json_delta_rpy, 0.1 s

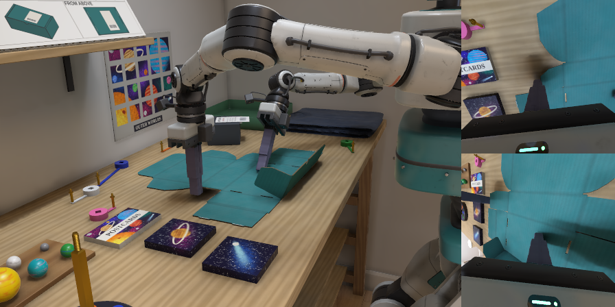R 483 -49 816, 2 58 -81, 1 -81 -58, 0. L 557 178 830, 0 0 -100, -2 -100 0, 0. Base. Camera 65 983 1216, 42 -85 -31, -90 -43 -4

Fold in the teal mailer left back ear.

{"left": {"position": {"x": 0.4, "y": -7.9, "z": 7.1}, "rotation": {"roll": -1.5, "pitch": -0.2, "yaw": 0.0}}}
